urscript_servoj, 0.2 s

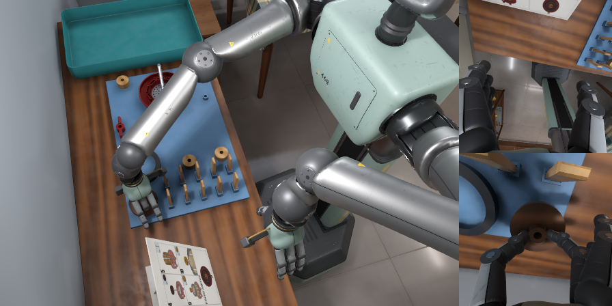R joints 85 -3 -123 36 -65 23 38, 673 -88 80, 0 0 -100, -12 99 0, 23, tips 0 -17 145, 23 89 139, 0 23 147, -23 89 139. L joints -36 134 48 129 -69 28 -105, 418 248 346, 0 0 -100, 0 -100 0, 126, tips 0 76 145, 23 -74 147, 0 -74 147, -23 -74 147. Torso joints 804. Base. Camera 645 424 1183, -23 -44 -87, -92 40 4
servoj([1.4868, -0.0463, -2.1511, 0.6213, -1.1376, 0.4005, 0.6608]) # right
rq_move(209) # right
set_thumb([0.000, -0.017, 0.145]) # right
set_index([0.023, 0.089, 0.139]) # right
set_middle([0.000, 0.023, 0.147]) # right
set_ring([-0.023, 0.089, 0.139]) # right
servoj([-0.6204, 2.3373, 0.8344, 2.2577, -1.1959, 0.4804, -1.8339]) # left
rq_move(0) # left
set_thumb([0.000, 0.076, 0.145]) # left
set_index([0.023, -0.074, 0.147]) # left
set_middle([0.000, -0.074, 0.147]) # left
set_ring([-0.023, -0.074, 0.147]) # left
set_torso([0.804])
set_base([0.000, 0.000, 0.0000])

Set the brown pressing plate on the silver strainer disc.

servoj([1.4871, -0.0456, -2.1506, 0.6222, -1.1379, 0.4006, 0.6606]) # right
rq_move(239) # right
set_thumb([0.000, -0.012, 0.143]) # right
set_index([0.023, 0.084, 0.142]) # right
set_middle([0.000, 0.015, 0.144]) # right
set_ring([-0.023, 0.084, 0.142]) # right
servoj([-0.6204, 2.3373, 0.8348, 2.2586, -1.1958, 0.4801, -1.8329]) # left
